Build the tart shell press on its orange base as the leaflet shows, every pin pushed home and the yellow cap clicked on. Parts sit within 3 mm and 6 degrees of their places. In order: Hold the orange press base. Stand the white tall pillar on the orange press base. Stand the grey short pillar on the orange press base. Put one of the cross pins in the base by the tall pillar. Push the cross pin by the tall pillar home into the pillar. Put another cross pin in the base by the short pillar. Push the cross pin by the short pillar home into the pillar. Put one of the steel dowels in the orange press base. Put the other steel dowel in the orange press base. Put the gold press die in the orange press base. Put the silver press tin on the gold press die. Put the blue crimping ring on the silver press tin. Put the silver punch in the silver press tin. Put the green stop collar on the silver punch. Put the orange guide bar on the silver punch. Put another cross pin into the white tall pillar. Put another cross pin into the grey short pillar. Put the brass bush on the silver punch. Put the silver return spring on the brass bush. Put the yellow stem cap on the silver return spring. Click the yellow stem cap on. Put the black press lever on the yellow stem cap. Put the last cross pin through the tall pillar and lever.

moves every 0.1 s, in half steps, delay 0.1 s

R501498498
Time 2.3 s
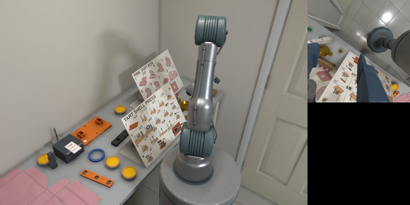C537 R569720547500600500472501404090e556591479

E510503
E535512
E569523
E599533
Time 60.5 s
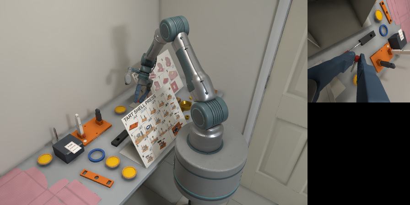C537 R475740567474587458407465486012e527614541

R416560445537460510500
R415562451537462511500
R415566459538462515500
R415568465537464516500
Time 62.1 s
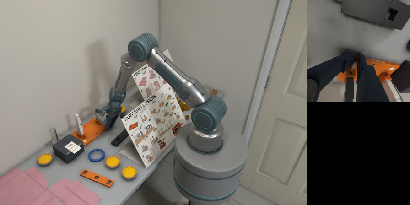C537 R434771549469595501444483419012e494628523

R492498506
R494498505
R497498502
hold
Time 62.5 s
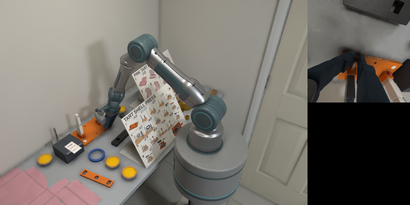C537 R432771551469595501445483419012e494629524

hold
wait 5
R498498501
R492498506
R486498511
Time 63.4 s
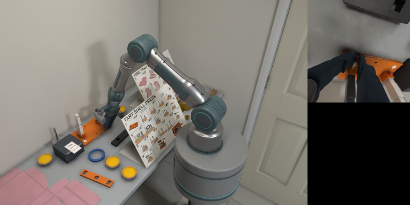C537 R431771551468595501445483419012e494629524

R482496513
R484498509
R488498507500500500512
R492498503
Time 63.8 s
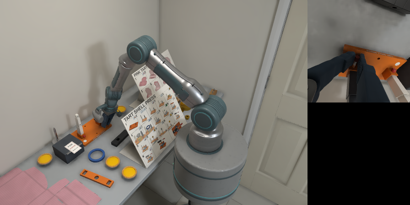C537 R428771554469595501445483419012e493631525

R498496501
hold
hold
R501496494
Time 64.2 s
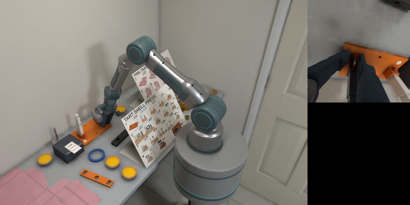C537 R427771555469595501445483419024e492632525

R500496490
R511496484
R524498479
R532498476
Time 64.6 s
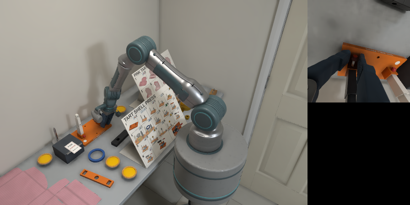C537 R427771553469595501445483419024e493631525

R533498477
R526496491
R516496505
R512498513
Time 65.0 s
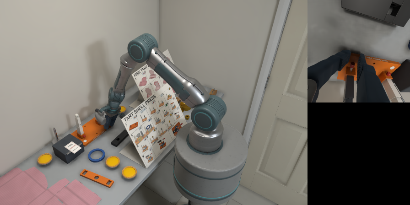C537 R433771550468595501445483419024e494628524

R511498512
R502496509
R492496509
R487498510
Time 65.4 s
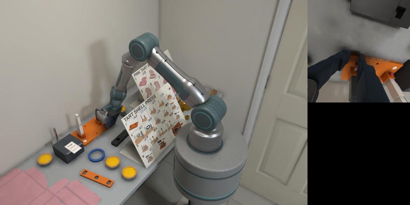C537 R434770553469595501445482419024e495628525

R486498511
R486498511
R487498510
R494498505
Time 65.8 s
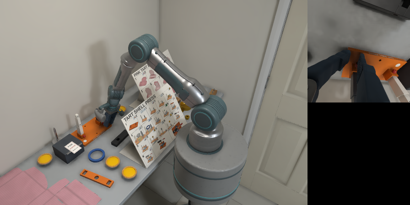C537 R431770556469595501445483419024e494630526

hold
hold
R502496499
R510492497
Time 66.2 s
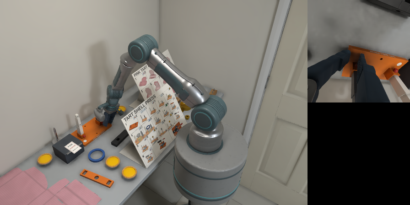C537 R430771556469595501445483419024e494630526

R523486497
R546472508498506497500
R566456520493512490500
R582444533489518486500
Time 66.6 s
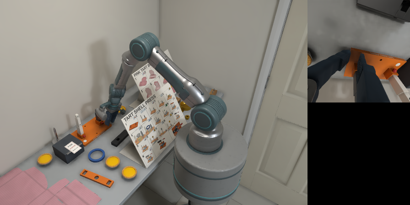C537 R436766558470595501442482421024e500624527

R593440540486520483500
R600440542487522482500
R601442541488524481500
R600442543490524482500
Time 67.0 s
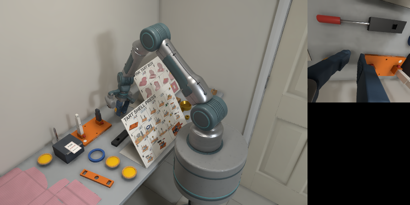C537 R456754567481598495428483432024e513615531

R601444545492524482500
R601446547491524483500
R602450547493526483500
R604454549495528482500
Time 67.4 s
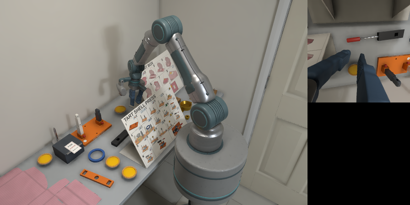C537 R475744576490599491417487446024e522610532

R604458552496528484500
R604466556497530483500
R604472557500532485500
R605480557502532488500
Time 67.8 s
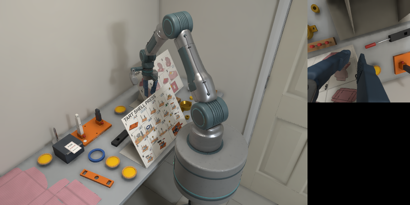C537 R497736587499599489406495465024e533606535

R608488558505530491500
R607498559506530493500
R605506560507528495500
R604512559508526497500
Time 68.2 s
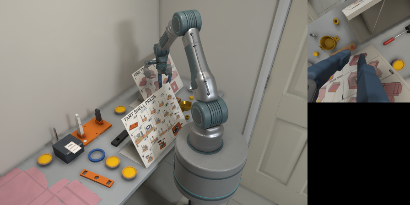C537 R522734602502600491400501490024e546607542

R604518557508522499500
R605522554508520500500
R605526554508516500500
R605528552508512502500
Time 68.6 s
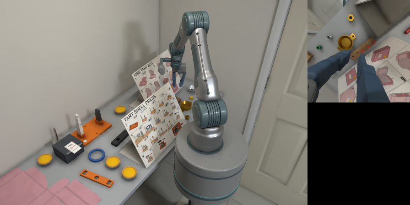C537 R541738613501600496400501505024e554609547

R603530552506510501500
R603530548
R605532548
R603534547
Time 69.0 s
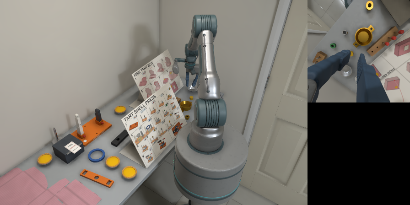C537 R564744625500600499401500512024e565616555

R603534547
R603534545
R603536545
R596534542
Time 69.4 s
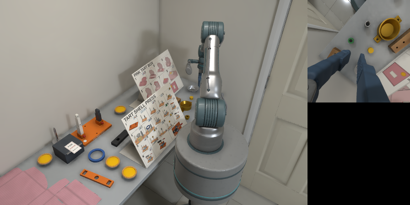C537 R586752635500600499401500512024e577628563

R585530537
R562522526
R538514515
R517504504
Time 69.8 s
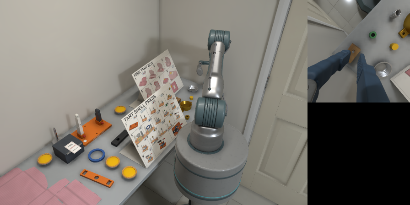C537 R604759644500600499401500512024e587640568

hold
R500498498
hold
R500498498
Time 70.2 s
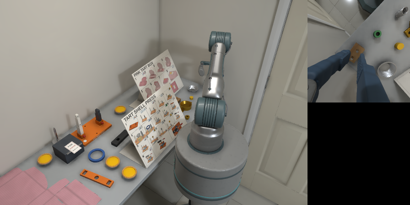C537 R606760645500600499401500512024e588642568

hold
R498496498
hold
hold
hold
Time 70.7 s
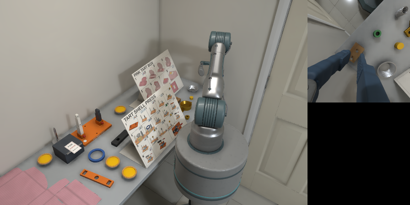C537 R606760645500600499401501512024e588642568

R502506498
R502518498498500500500
R504528498498500502500
R504532498
R503532496
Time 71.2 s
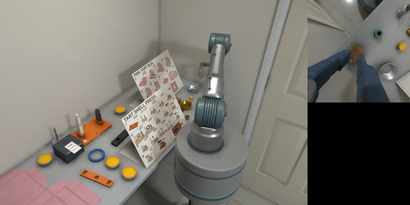C537 R606764645500600498401500512024e589646570

R502524498
R502516498
R504512498500500500483
hold
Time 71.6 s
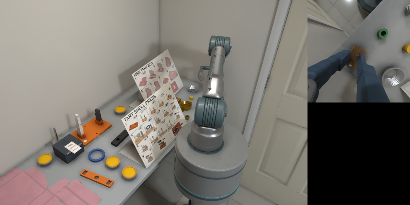C537 R606770645499600498401500512024e589649571

hold
hold
hold
hold
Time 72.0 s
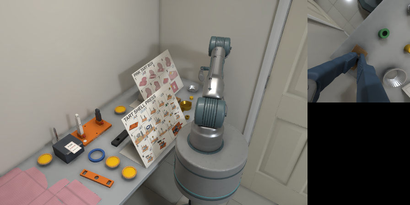C537 R607770645499600498401500512007e589650571

R499498496500500500497
R499488496
R499478496
R502468498
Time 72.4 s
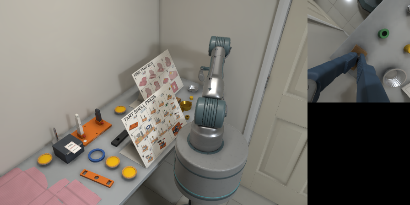C537 R607770645499600498401500512006e589649571

R498466496
R478464489
R455462480
R429456467
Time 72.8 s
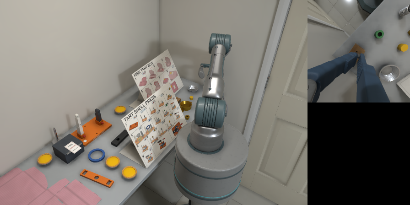C537 R604762643499600498401500512006e586641568

R412450457
R401448452
R399450452
R399454452
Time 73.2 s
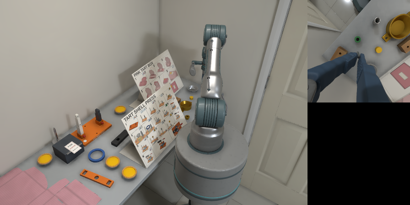C537 R587754636500600499401500512006e578629563

R399456450
R397456451499496504500
R397458451501492506500
R397460449501488506500
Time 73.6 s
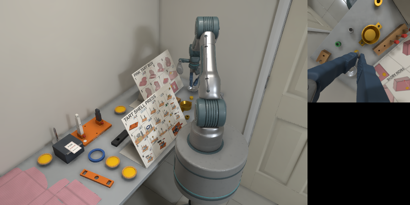C537 R565745625499600499401499511006e566617555

R396462448501488506500
R394462450500488506500
R395462449500488508500
R394464449500486508500
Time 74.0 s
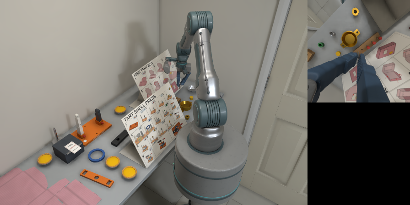C537 R542737615496600500400496503006e556608546

R396466449500486506500
R393468450500486506500
R392470449502486506500
R393470450502486506500
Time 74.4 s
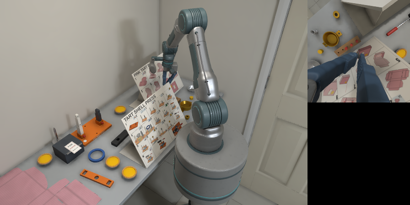C537 R519730604492600500401492493006e547603537

R393472449501486506500
R394474448501486506500
R392476449501486506500
R391480448501484506500
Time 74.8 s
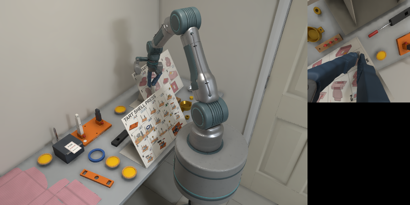C537 R495725593489599501402489482006e538600529

R390482449501484506500
R391484449501484504500
R391488450501484504500
R390494450503484505500
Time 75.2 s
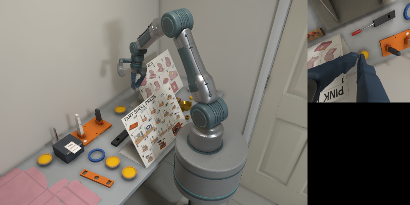C537 R469721581486599500406487469006e526601523

R389496452503482505500
R389502453500482504500
R390510453501480503500
R391522454503480503500
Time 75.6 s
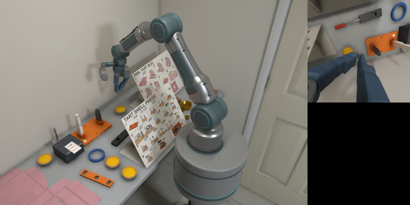C537 R444721571484599499411485457006e514607520

R394530457503478504500
R398542461502478501500
R402552465500478500500
R408566468500476500500
